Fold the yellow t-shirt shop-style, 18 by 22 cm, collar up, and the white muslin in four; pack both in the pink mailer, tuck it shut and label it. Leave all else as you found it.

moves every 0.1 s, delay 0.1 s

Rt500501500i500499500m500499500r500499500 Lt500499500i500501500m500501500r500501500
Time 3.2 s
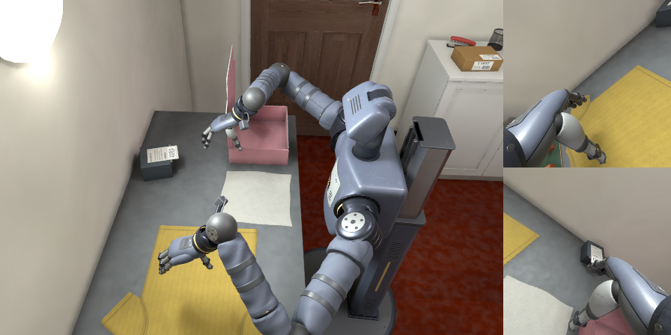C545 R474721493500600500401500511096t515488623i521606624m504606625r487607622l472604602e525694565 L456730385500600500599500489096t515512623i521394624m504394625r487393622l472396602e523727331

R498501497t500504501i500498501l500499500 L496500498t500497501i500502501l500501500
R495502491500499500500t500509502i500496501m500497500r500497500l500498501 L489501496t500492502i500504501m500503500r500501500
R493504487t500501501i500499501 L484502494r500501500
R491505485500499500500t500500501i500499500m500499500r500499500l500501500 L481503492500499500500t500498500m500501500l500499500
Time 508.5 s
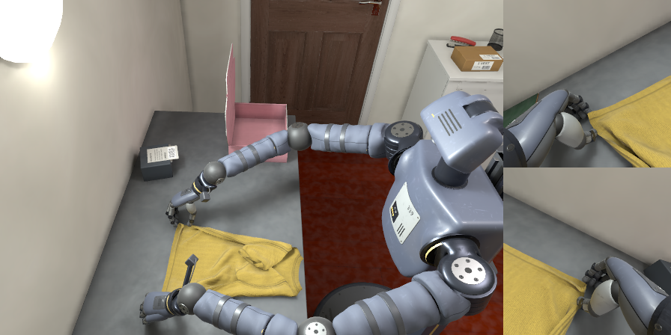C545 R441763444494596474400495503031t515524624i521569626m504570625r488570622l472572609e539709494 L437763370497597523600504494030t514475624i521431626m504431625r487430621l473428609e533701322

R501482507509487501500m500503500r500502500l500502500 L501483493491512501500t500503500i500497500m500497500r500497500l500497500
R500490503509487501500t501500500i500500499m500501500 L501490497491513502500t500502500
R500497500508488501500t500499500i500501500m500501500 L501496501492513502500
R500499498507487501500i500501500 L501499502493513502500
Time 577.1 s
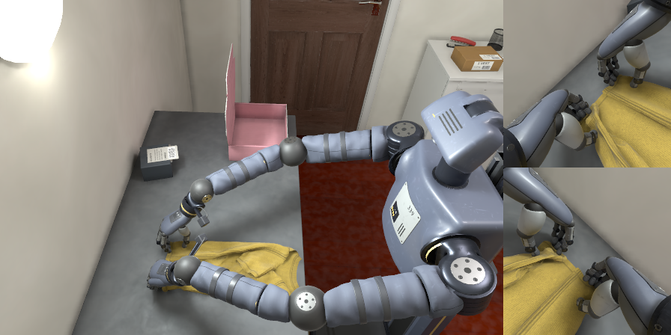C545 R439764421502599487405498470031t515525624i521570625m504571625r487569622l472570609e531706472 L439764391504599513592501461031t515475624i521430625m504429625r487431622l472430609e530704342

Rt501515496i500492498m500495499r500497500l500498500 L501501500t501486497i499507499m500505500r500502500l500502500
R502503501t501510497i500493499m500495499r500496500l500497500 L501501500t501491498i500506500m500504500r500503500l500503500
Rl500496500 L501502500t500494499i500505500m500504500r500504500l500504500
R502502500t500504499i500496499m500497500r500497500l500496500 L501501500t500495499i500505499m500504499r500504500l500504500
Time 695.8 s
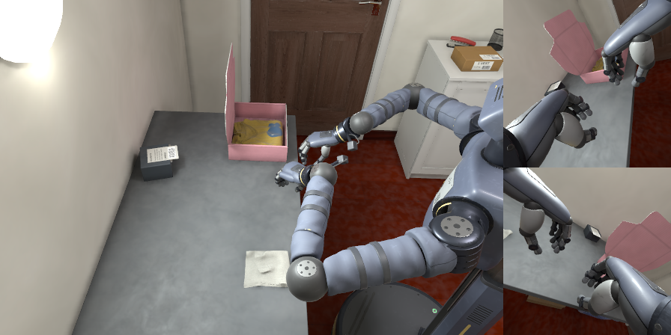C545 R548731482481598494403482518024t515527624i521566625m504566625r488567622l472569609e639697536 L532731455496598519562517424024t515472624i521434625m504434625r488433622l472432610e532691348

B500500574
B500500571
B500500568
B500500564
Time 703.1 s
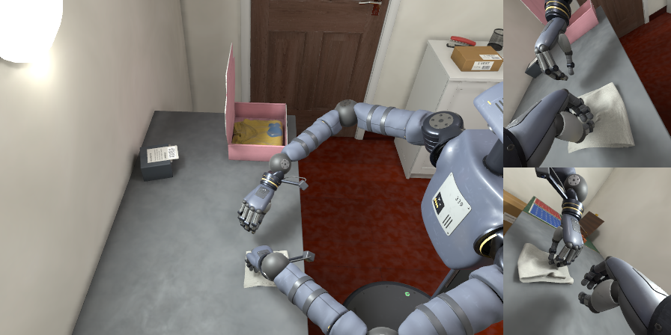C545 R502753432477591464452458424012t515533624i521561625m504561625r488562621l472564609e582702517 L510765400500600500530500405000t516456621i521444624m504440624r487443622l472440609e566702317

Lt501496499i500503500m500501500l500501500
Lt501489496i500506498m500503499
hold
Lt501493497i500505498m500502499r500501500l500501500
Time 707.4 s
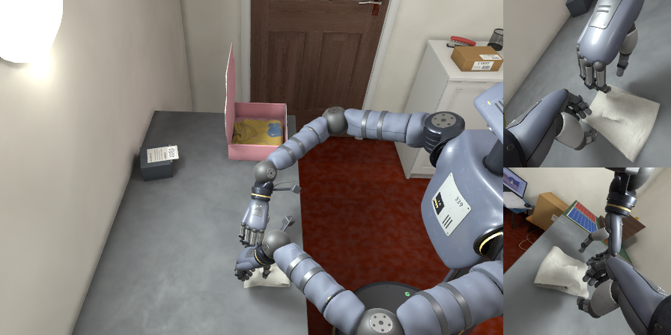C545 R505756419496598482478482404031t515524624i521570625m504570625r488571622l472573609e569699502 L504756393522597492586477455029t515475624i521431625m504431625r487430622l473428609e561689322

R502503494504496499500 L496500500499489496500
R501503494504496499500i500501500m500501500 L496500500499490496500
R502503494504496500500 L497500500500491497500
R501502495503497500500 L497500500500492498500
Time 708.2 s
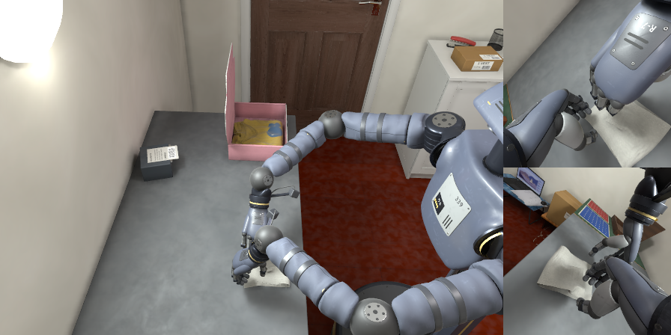C545 R506758416499600491487491401034t515522624i521571625m504571625r488572622l472573609e565698496 L502756393531595497592469476031t515476624i521430625m504430625r487429622l473428609e560689327

R501503499501500500500
R501506499502500500500e497497497
R501508499503500499500
R501508499
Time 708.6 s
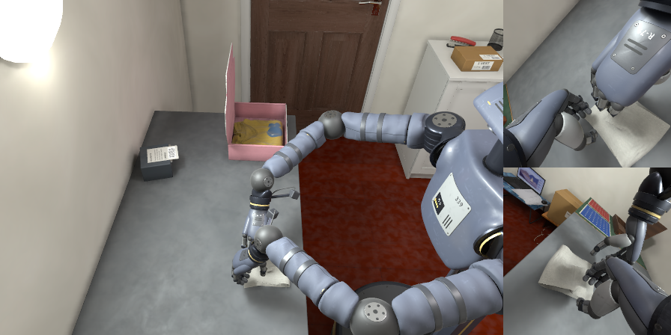C545 R507759416499600493487492401034t515522624i521571625m504571625r488572622l472573609e565698496 L502756393531595497592469476031t515476624i521430625m504430625r487429622l473428609e560689327

R501507499502500500500
R501507499502500500500
hold
R500501500501500500500
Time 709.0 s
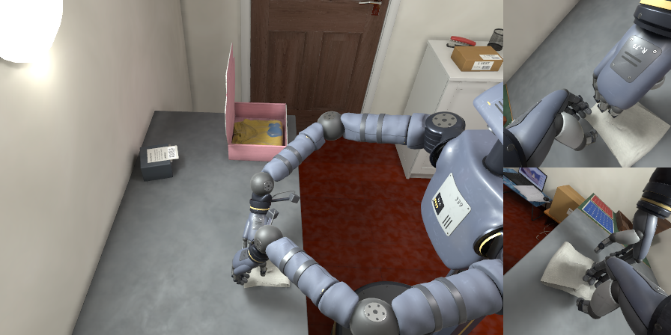C545 R507763415499600496487496401034t515522624i521571625m504571625r488572622l472573609e564698494 L502756393531595497592469476031t515476624i521430625m504430625r487429622l473428609e560689327

Rt500502500i500498500m500498500r500498500l501498500
Rt501504500m500499500
Rt500502500m500498500
Rt500505499i500497499
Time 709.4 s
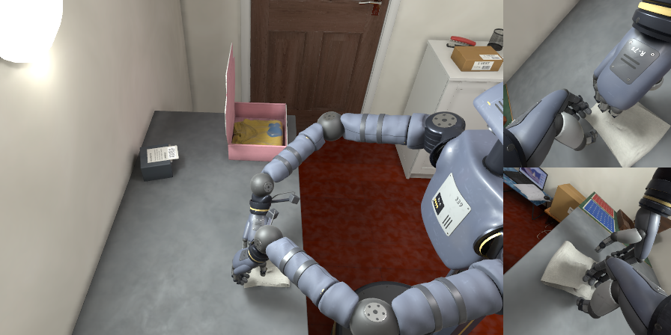C545 R507763416499600497487497401031t515524624i521570625m504570625r488570622l473572609e564698494 L502756393531595497592469476031t515476624i521430625m504430625r487429622l473428609e560689327

Rt500501500i500498500m500497500r500498500l500498500
Rt500503500i500498500m500499500
Rt501509498i500495499m500498499
Rt500501500i500499500m500499500
Rt500505499i500497499m500497499r500495500l500495500
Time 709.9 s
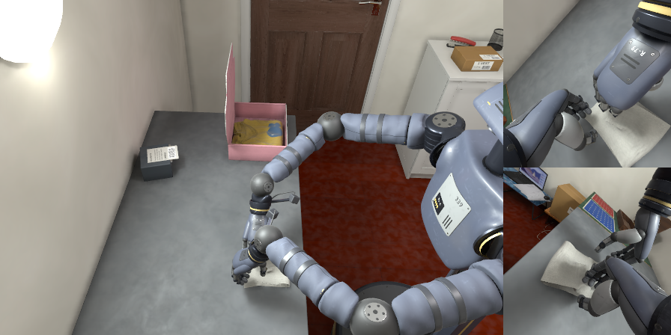C545 R507763416499600497487497401023t515529623i521566625m504568625r488568622l473570609e564698494 L502756393531595497592469476031t515476624i521430625m504430625r487429622l473428609e560689327

Rt499497501i500502500m500501500
Rt500505499i500498500m500499500r500495500
Rt500498501i500502501m500501501l500498500
Rt501506499i500497500m500498500
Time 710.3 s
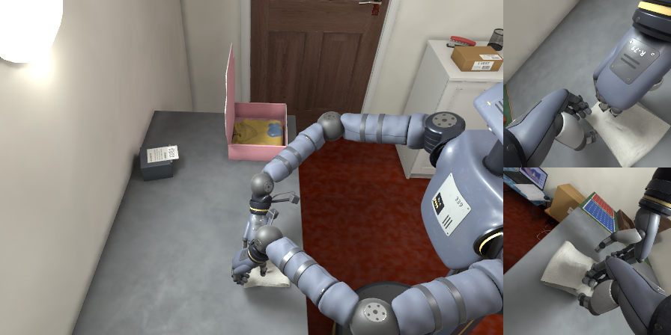C545 R507763416499600497487497401020t515531623i521565624m504567625r488563622l473565609e564698494 L502756393531595497592469476031t515476624i521430625m504430625r487429622l473428609e560689327

Rt500496501i500500501m500499500r500503500l500503500
Rt500502500i500498500r500499500l500499500
Rt499497501m500498500r500501500l500501500
Rt500502500i500498499m500499500r500496500l500496500
Rt500500501i500498500m500498500r500499500l500499500
Rt500502500i500499500m501500500r500497500l500497500
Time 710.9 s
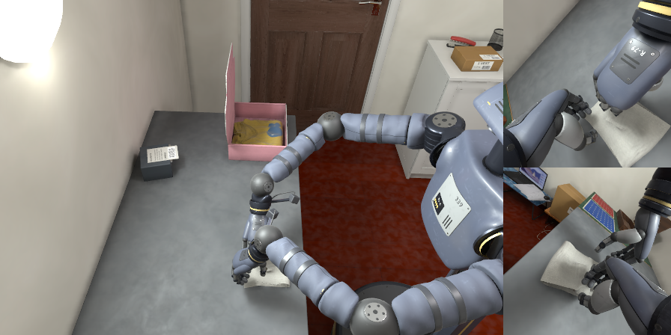C545 R507763416499600497487497401017t515532624i521563625m504564625r488562622l472565609e564698494 L502756393531595497592469476031t515476624i521430625m504430625r487429622l473428609e560689327

Rt501509497i500496499m500498499r500498500l500498500
Rt500501500i500501500m500500501
Rt500506499i500498500m500499500l500498500
Rt501509497i500495499m500497499r500499500
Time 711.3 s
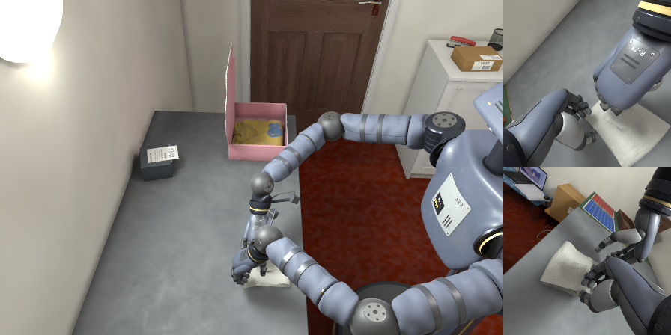C545 R507763416499600497487497401009t516538623i521560624m504563625r488559622l472562609e564698494 L502756393531595497592469476031t515476624i521430625m504430625r487429622l473428609e560689327

Rt500498501i500501501m500499500
Rt499494502i500500501m500497501r500501500l500501500
Rt499494502i500502501m500501501r500499500l500499500
Rt500505499i500496499m500499500r500497500l500498500
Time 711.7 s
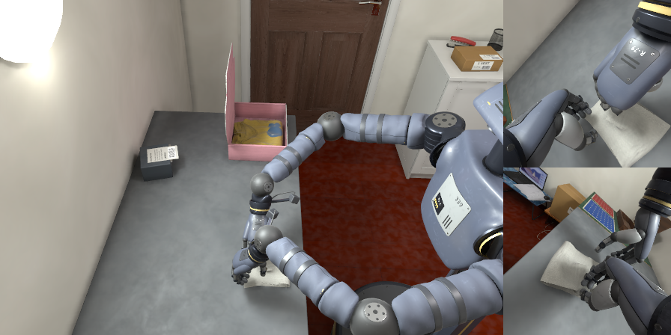C545 R507763416499600497487497401008t516538623i521560625m504562625r488559622l472560609e564698494 L502756393531595497592469476031t515476624i521430625m504430625r487429622l473428609e560689327

Rt500499500i500499500l500497500
Rt500505499i500497499m500497499r500497500l500497500
Rt500498501i500499500m500497500r500501500l500501500
Rt500502500m500499500r500499500l501499500
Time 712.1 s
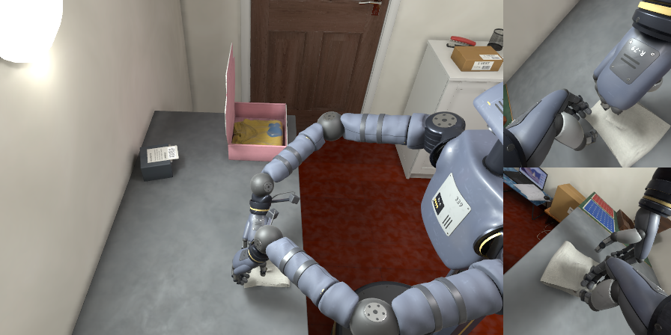C545 R507763416499600497487497401006t515538623i521558625m504560625r488556622l472558610e564698494 L502756393531595497592469476031t515476624i521430625m504430625r487429622l473428609e560689327

Rt501508497i500495499m500498499
Rt500502500i500497500m500495500r500497500l500497500
Ri500497501m500496501r500495500l500494500
Rt499498502i500497501m500497501r500495500
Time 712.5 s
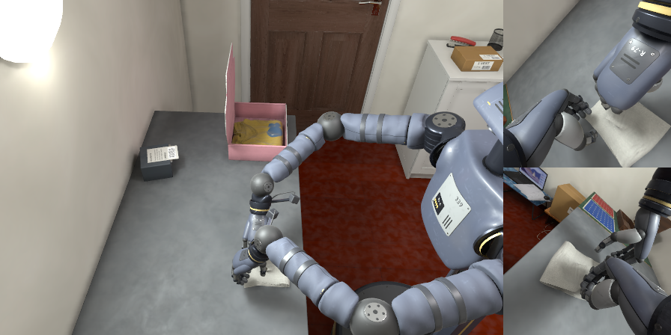C545 R507763416499600497487497401000t516543622i521555625m504557625r488555622l473557610e564698494 L502756393531595497592469476031t515476624i521430625m504430625r487429622l473428609e560689327

Rt500501501i500496500m500495500r500495500l500494500
Rt500503501i500494499m500494500r500496500
Rt500505500i500494499m500494500r500497500
Rt500506500m500495500
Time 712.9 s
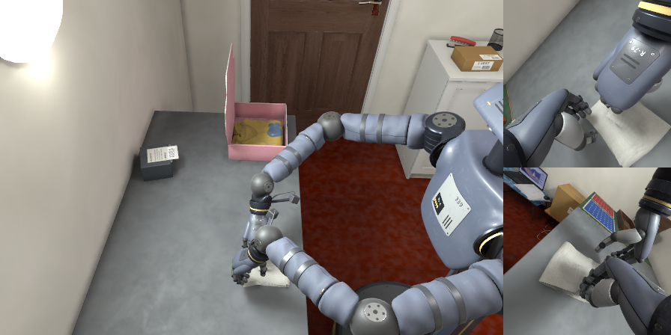C545 R507763416499600497487497401000t515541625i521552626m504551626r488549622l472550610e564698494 L502756393531595497592469476031t515476624i521430625m504430625r487429622l473428609e560689327

Rt500505499i499497499m500499499
Rt501511496i499494498m500497498
Rt502521493i498489496m500494497
R501500500499500500500t503524491i498486494m501492497
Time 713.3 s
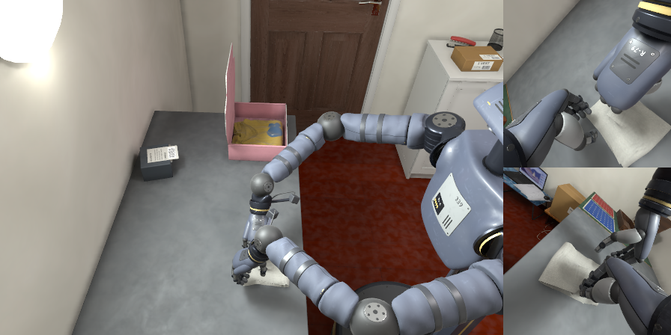C545 R507763416499600497487497401000t514542626i521550626m504549626r488547622l472549610e564698494 L502756393531595497592469476031t515476624i521430625m504430625r487429622l473428609e560689327

R501499500497500500500m501493497
R500497501495500501500
R500497502494500501500 L500500500
R500496502493500501500
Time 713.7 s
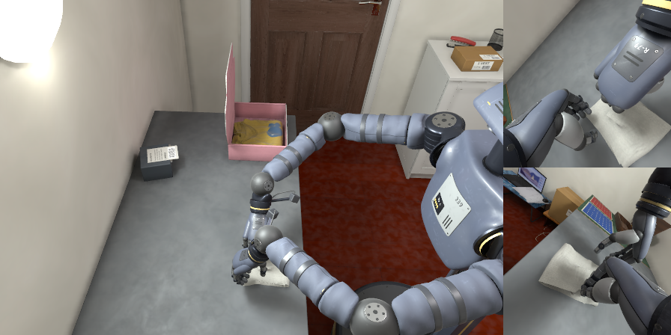C545 R507762415499600493487493401000t513543625i517551626m504548626r488547622l472549610e565699495 L502756393531595497592469476031t515476624i521430625m504430625r487429622l473428609e560689327

R500496502492500501500
R500496502492500501500
R501497502493500501500
R501497501494500501500t502500499i504500500m500503499r500504500l500504500
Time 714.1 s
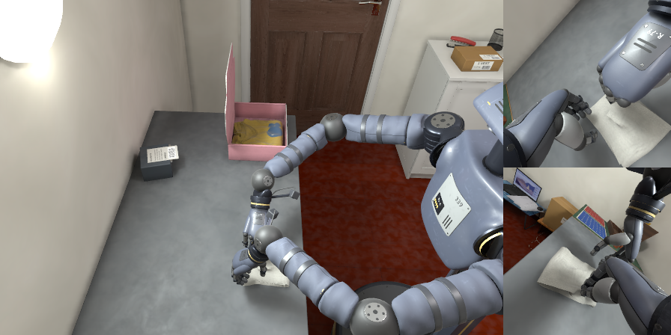C545 R507761416497598481487481403000t513543625i517551626m504548626r488547622l472549610e568703498 L502756393531595497592469476031t515476624i521430625m504430625r487429622l473428609e560689327

R500498500t502499499
hold
Rt501503498i501498499m499500500
Rt501505498i500497499m500499500
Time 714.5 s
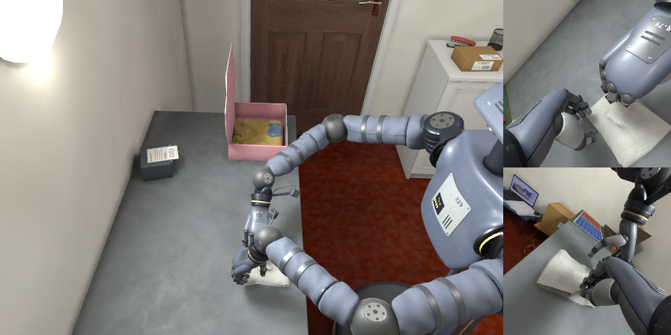C545 R507760416497597476487476404000t514541625i521552626m504551625r488551622l472553610e569705500 L502756393531595497592469476031t515476624i521430625m504430625r487429622l473428609e560689327

R500500500499500500500
R500500501497500500500 L500500503500497500500
R501500502495500501500t501505499 L500501506500494500500e498496506
R501501503494500501500m500499499 L500502507500494500500
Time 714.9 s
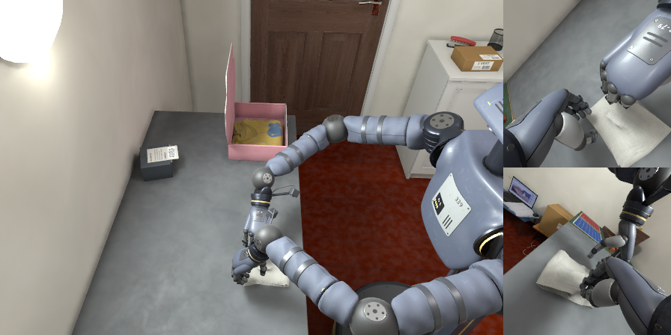C545 R507760416496596473488473405000t514542624i521552626m504550625r488551622l472553610e569705500 L502756394532595499593469479031t515476624i521430625m504430625r487429622l473428609e560689327

R500501503493500501500 L500502507500495500500
R500501503492500501500 L500504506500496500500
R500501503492500501500 L500505505
R500501502492500501500t501504498 L501505505500499500500
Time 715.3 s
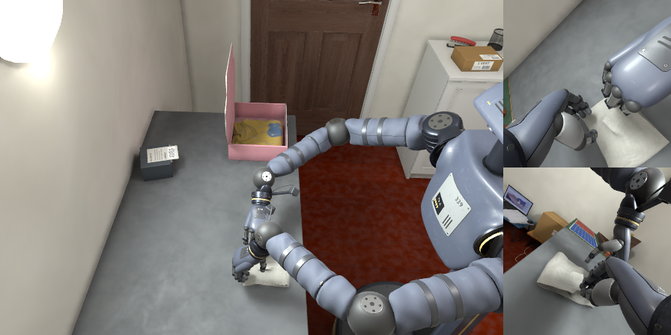C545 R507760417495593463488462408000t514543624i521552626m504550625r488551622l472553610e572710501 L502757397532595501594469485031t515476624i521430625m504430625r487429622l473428609e559688330

R500501502492500501500 L501506504
R500501502492500501500 L500507503
R500501502493500501500e504507500 L500508502
R500501502493500501500 L500508502
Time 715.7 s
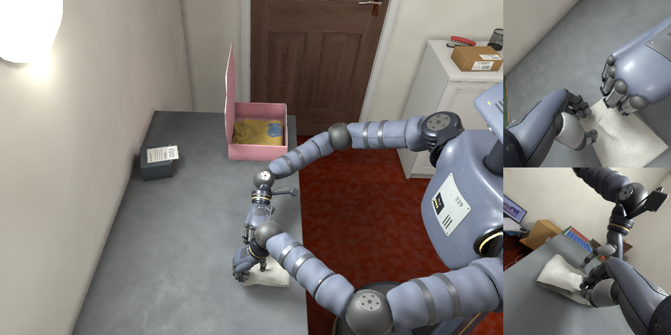C545 R507760418494587452489451413000t514542624i521552626m504550625r488551622l472553610e576715501 L502760399532595501594469486031t515476624i521430625m504430625r487429622l473428609e559690332

R499501503494500501500 L500507501
L501504500
hold
R501500500500500500500 L500500500
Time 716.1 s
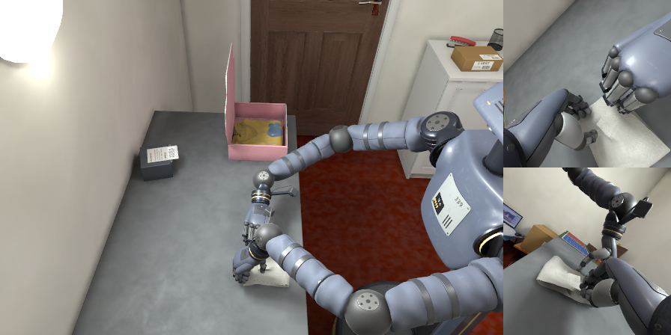C545 R506760418493584446489446417000t514542624i521552626m504550625r488551622l472553610e577718501 L502762399532595501594469486031t515476624i521430625m504430625r487429622l473428609e559692333

hold
hold
R500500500
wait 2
L500500500
L500501500
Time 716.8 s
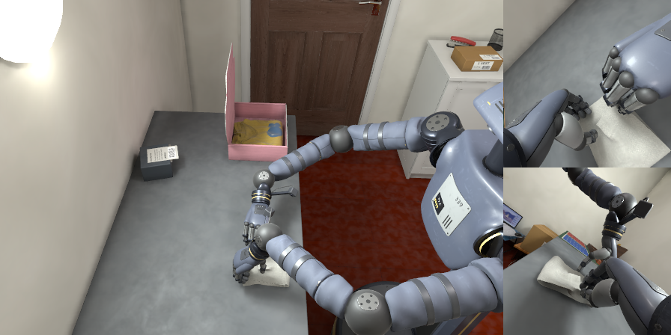C545 R507760418493584446489446417000t514542624i521552626m504550625r488551622l472553610e577718501 L502762399532595501594469486031t515476624i521430625m504430625r487429622l473428609e559692333

hold
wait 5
R499500500
R498500500499500500500
R497500500 L500501500
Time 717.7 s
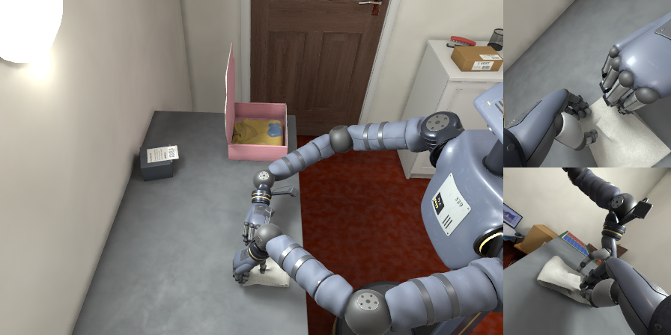C545 R506760418493584446489446417000t514542624i521552626m504550625r488551622l472553610e577718501 L502763399532595501594469486031t515476624i521430625m504430625r487429622l473428609e559692333

R496500500
R496499500499500500500 L501500500
R496499501
R496500501499500500500 L500500500
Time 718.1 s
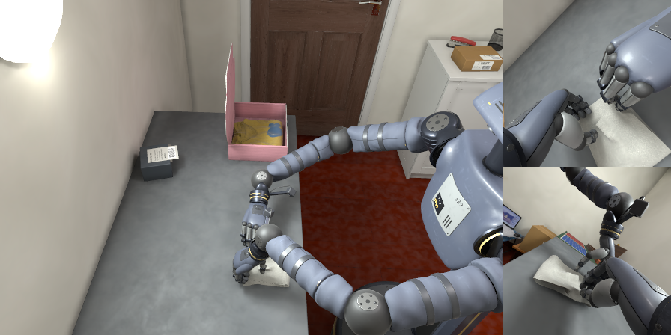C545 R505760418493583445489444418000t514542624i521552626m504550625r488551622l472553610e576718500 L502763399532595501594469486031t515476624i521430625m504430625r487429622l473428609e559692333

R496500500 L500501500
R497501500
R497500500499500501500
R497500501
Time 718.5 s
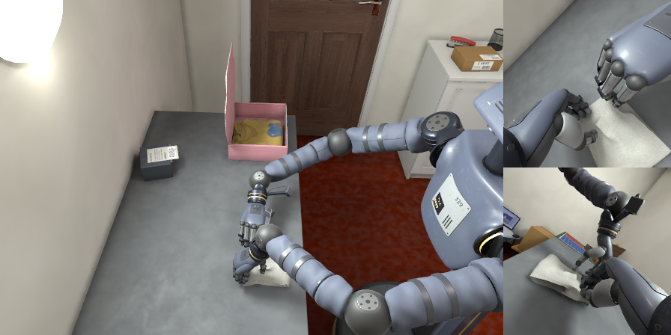C545 R503760418493583444489444418000t514542624i521552626m504550625r488551622l472553610e575718498 L502763399532595501594469486031t515476624i521430625m504430625r487429622l473428609e559692333

R497500501
L500501500
hold
hold
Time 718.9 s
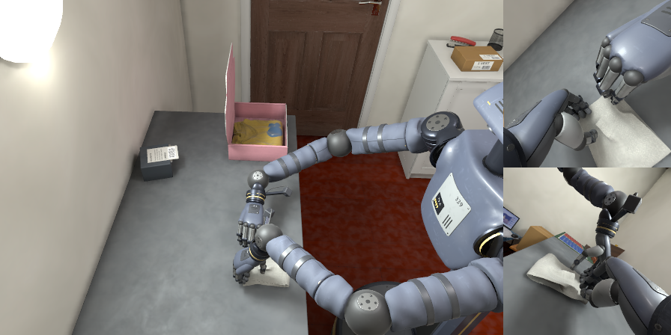C545 R502760419492582443490443419000t514542624i521552626m504550625r488551622l472553610e575719497 L502763399532595501594469486031t515476624i521430625m504430625r487429622l473428609e559692333

R499499501499500500500 L501495499500504502500
R498498501498501500500 L501490498500509504500r500502500l500502500
R499498501 L501487497500511504500t501496500i500502500r500505500l500505500
R499498502499501500500 L502487497500512504500t500501500i500499500m500499500r500501500l500501500
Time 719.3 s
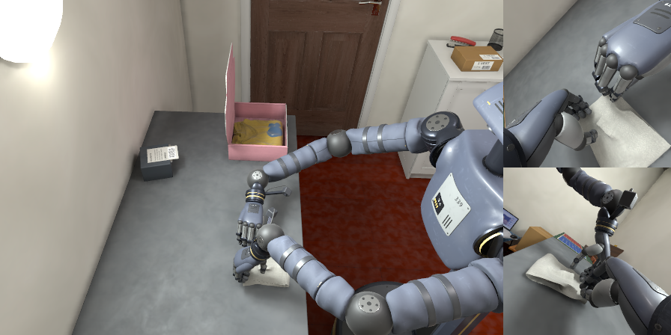C545 R501760419492581442489442420000t514542624i521552626m504550625r488551622l472553610e575719497 L502762399529596499594472480031t515476624i521430625m504430625r487430622l472428609e559691331

R499498503498501500500 L502489499501512505500t500496500i500502500m500501500r500504500l500503500
R498498503498501500500 L502492499501512505500t500501500i500499500r500497500l500497500
R498498502498501500500 L503495499501513504500r500498500
R498498502 L503498500501513504500t500501500i500499500m500499500l500498500
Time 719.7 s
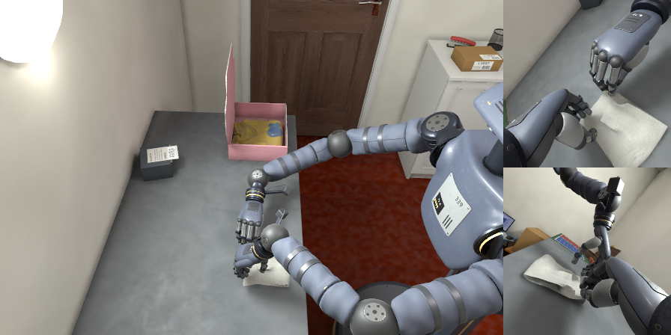C545 R501759420491580440488440421000t514542624i521552626m504550625r488551622l472553610e575719497 L502757398521598495590478463028t515474624i521431625m504431625r487433622l472431609e560690326

R499499502499501500500 L503500500502514504500t500501500i500501500m500500501
R498498503498501501500 L504500500502514505500i500501500
R498499503498501501500 L504500501502514505500e503501491
R498499502499501500500 L504500501503514504500e503500491
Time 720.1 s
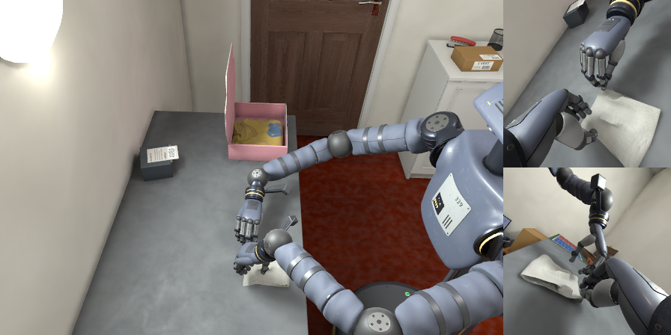C545 R500758421490578438487438423000t514542624i521552626m504550625r488551622l472553610e576720497 L503756398513599493582485444030t515475624i521431625m504431626r487430622l472429609e562691322

R498500503499501500500 L504500501503514504500t500496499i500502499m500502499
R498500503498502500500 L505501501503514504500t500501500i500499500m500501499
R499500503 L505501501504514504500t500497500i500501500m500501500
R499500503499501500500 L504500502504514504500t501494499i500503500m500502500
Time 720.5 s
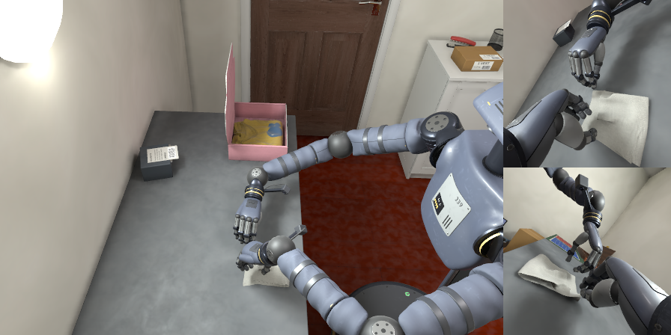C545 R499758422489577437486436425000t514542624i521552626m504550625r488551622l472553610e576721497 L505757398505600495568493427027t515474624i521432625m504432625r487430622l472429609e563691318

R499500503 L504500502503514503500t501488498i500506499m500503499
R499501502499501500500 L504500502503514503500t500502501i500499501m500499500r500501500
R498501502499501501500 L503501502504514502500i500497501
R499501502499501501500 L503501502504514502500
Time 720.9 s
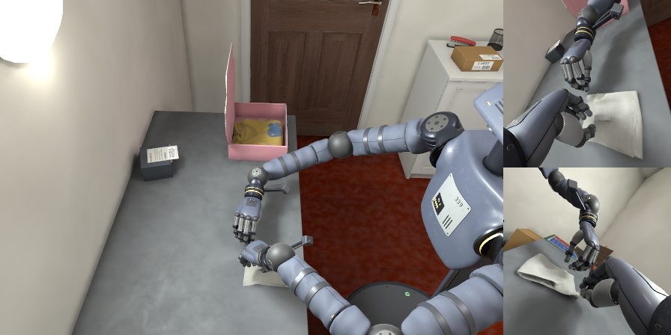C545 R498758423488576436485435426000t514542624i521552626m504550625r488551622l472553610e577721497 L507757400499600500551500414017t516467623i521435625m504434624r487431622l472429609e565694315

R499501503 L502501502504513502500
R499501503499501500500 L502502503504513501500
R499501502 L502503504503512501500t500501500
R499502503 L502505505503512501500
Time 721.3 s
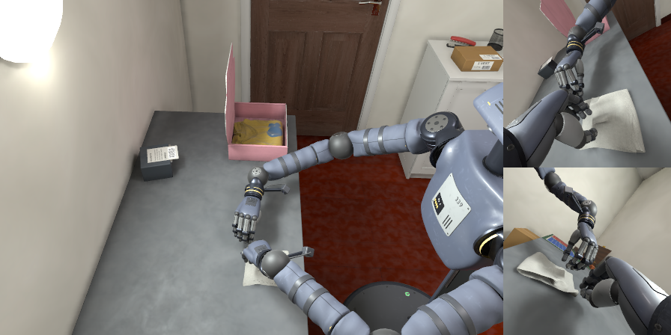C545 R498759424486575435484434427000t514542624i521552626m504550625r488551622l472553610e577722497 L507757401498600507533507406027t515474625i521432626m504432625r487431622l472429609e566699316

R499502503499501500500 L502505506503511501500
R499502502i500498499 L501505505503510500500
L501502503502506500500
L501501501
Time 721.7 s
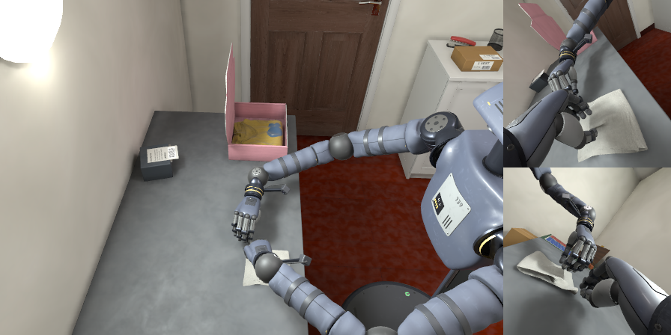C545 R497760425486574434483433428000t514542624i521552626m504550625r488551622l472553610e578723497 L508759403498599511516512402028t515474624i521432626m504432625r487431622l472429609e566704319

L500500499
hold
hold
hold
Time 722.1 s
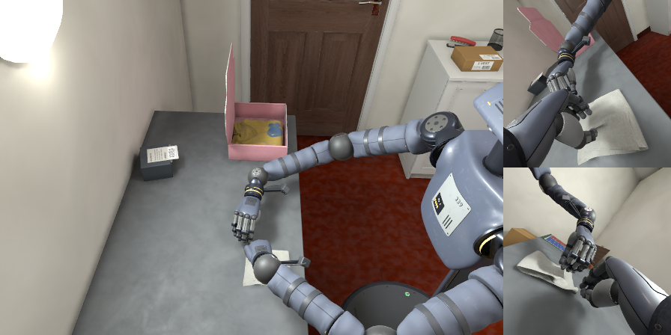C545 R497760425486574434483433428000t514542624i522552626m504550625r488551622l472553610e578723497 L508760404498599512515512402028t515474624i521432626m504432625r487431622l472429609e566704319

L500502500499500500500
L500504500e498497502
L500505501499500500500
L499506501499500500500
L500506502
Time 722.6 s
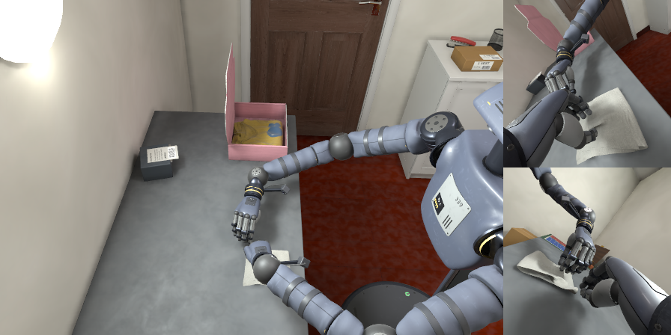C545 R497760425485574434483433428000t514542624i522552626m504550625r488551622l472553610e578723497 L508761404498599511515511402028t515474624i521432626m504432625r487431622l472429609e565704320

L500506502
L500505502
L500504502t500499500i500501500r500501500l500502500
L500503501t500494499i500504499m500501500
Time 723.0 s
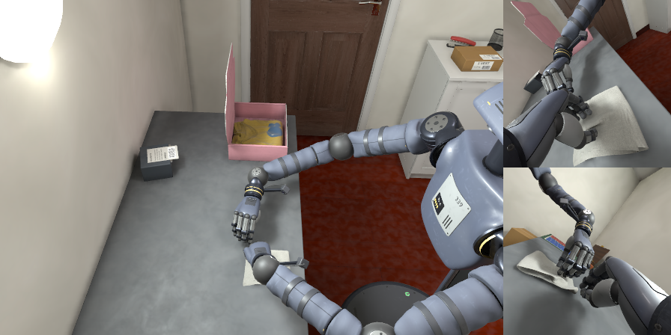C545 R497760425485574434483433428000t514542624i522552626m504550625r488551622l472553610e578723497 L508764404498599510515510402028t515474624i521432626m504432625r487431622l472429609e565705321

L500501499t500497500i500503500m500503500r500503500l500503500
L500501498t500495499i500503499m500501500r500506500l500506500
L500501498t500499500i500502500m500503500r500503500l500503500
Lt500498500m500501500r500505500l500505500
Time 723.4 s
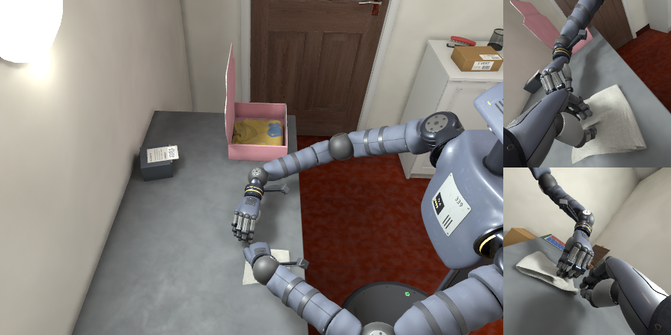C545 R497760425485574434483433428000t514542624i522552626m504550625r488551622l472553610e578723497 L508764404498599510515510402021t515470624i521435625m504434625r487435622l472432609e566705322

L501500499t501492498i500504499m500502499
L501500498t501485496i500508498m500504499l500503500
L500500498t501484495i500508498m500505499r500502500l500502500
Ri500497499 L500500499i500506498r500502500l500502500
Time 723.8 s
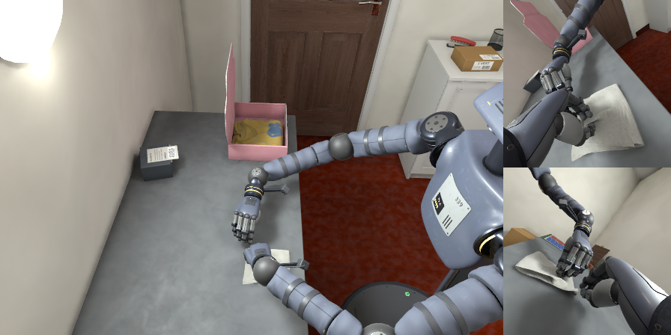C545 R497760425486574434483433428000t514542624i522552626m504550625r488551622l472553610e578723497 L508765404498599510515510402009t516462622i521440624m504436624r487439622l472437609e566705321

L500500499i499504499m500503499r500503500l500503500
L500500498t501495498i499505499m500503499
Ri499497499 Lt501494498r500502500
L501500499i500506498r500502500l500502500
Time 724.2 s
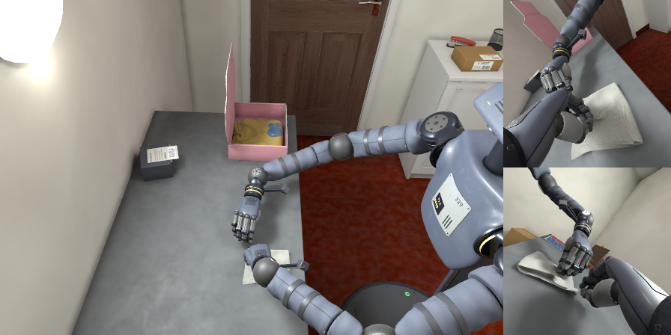C545 R497760425486574434483433428000t514542624i522552626m504550625r488551622l472553610e578723497 L508765403498599510515510402000t516456621i520443624m504441623r487442622l472440609e566705320

L501500499t501493498i500506498m500501500
L500500498i500507498m500501500
L500500498t501493497r500501500l501501500
Lt501492497i500508498m500502500r500502500l501501500
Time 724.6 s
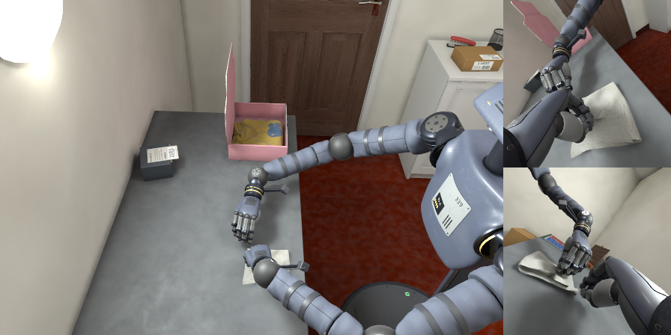C545 R497760425485574434483433428000t514542624i521552626m504550625r488551622l472553610e578723497 L508765402498599510515510402000t516456621i521443624m504443623r487444622l472442609e566706320

Ll500502500
hold
Lt501491497i499508497m500501500r500501500
Li499509497m500501500l500501500
Lm500502500r500501500
L500499500t501491496r500501500l500501500
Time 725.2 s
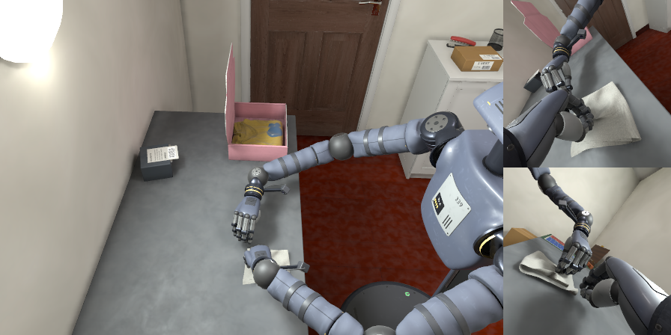C545 R497760425485574434483433428000t514542624i521552626m504550625r488551622l472553610e578723497 L508765402498599510515510402000t516455622i521443625m504444624r487446622l472445609e566706320

L500498500t501490496i499510497r500501500
Ri500498499 L500497500r500501500l500501500
L500496500
L499496500i500510496m500502499r500501500l500501500
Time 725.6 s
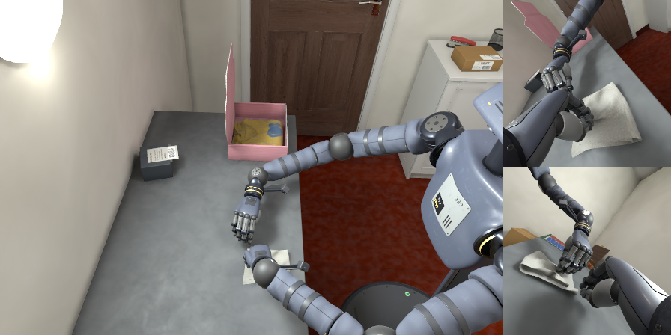C545 R497760425485574434483433428000t514542624i522552625m504550625r488551622l472553610e578723497 L508764402498599510515510402000t516456622i521444625m504445624r487448622l472446609e566705320

L499496500
L499496500
L500497500t501489496
L500498500
